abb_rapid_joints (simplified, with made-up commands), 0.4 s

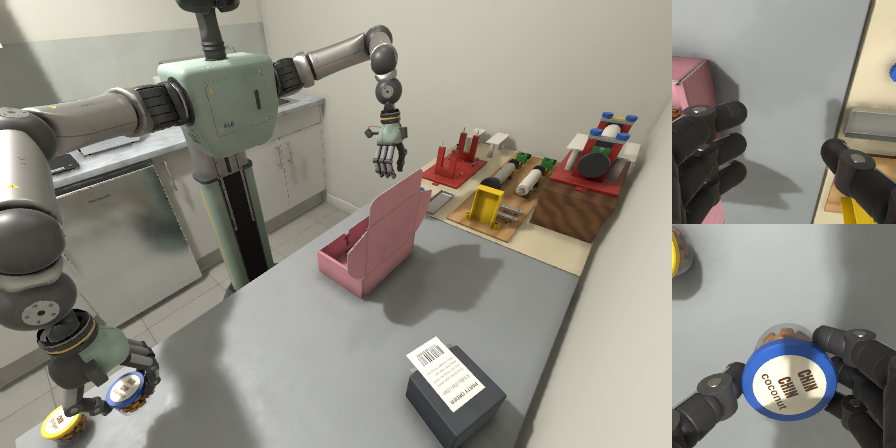R joints 108 56 -125 57 -76 19 2, 571 -582 100, 4 0 -100, 1 100 0, 49, tips 0 -31 145, 23 27 146, 0 36 147, -23 28 146. L joints 117 53 -111 113 -73 6 59, 540 255 175, 21 -8 -97, 3 100 -8, 49, tips 0 34 145, 23 -33 146, 0 -33 147, -23 -33 146. Torso joints 737. Base. Camera 1010 -503 613, -56 58 -59, 74 68 -4
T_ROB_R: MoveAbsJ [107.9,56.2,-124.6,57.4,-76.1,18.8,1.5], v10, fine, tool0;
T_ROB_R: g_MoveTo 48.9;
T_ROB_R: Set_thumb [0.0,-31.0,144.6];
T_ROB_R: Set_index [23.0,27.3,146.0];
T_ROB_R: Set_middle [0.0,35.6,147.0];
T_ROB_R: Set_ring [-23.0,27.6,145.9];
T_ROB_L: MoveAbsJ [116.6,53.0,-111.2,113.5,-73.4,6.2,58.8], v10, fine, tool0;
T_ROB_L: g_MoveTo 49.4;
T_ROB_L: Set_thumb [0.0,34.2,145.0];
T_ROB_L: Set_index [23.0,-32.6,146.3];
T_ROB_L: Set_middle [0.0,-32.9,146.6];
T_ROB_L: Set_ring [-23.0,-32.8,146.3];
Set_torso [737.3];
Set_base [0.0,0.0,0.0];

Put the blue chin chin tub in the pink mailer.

T_ROB_R: MoveAbsJ [112.4,56.6,-122.2,71.3,-79.2,15.2,13.6], v200, fine, tool0;
T_ROB_R: g_MoveTo 34.2;
T_ROB_R: Set_thumb [0.0,-21.2,142.5];
T_ROB_R: Set_index [23.0,25.0,145.5];
T_ROB_R: Set_middle [0.0,22.6,145.1];
T_ROB_R: Set_ring [-23.0,25.2,145.6];
T_ROB_L: MoveAbsJ [116.5,53.0,-111.3,113.4,-73.3,6.0,58.7], v10, fine, tool0;
T_ROB_L: g_MoveTo 49.7;
T_ROB_L: Set_thumb [0.0,34.2,145.1];
T_ROB_L: Set_index [23.0,-32.4,146.2];
T_ROB_L: Set_middle [0.0,-32.7,146.6];
T_ROB_L: Set_ring [-23.0,-32.6,146.3];
Set_torso [739.0];
Set_base [0.0,0.1,0.0];
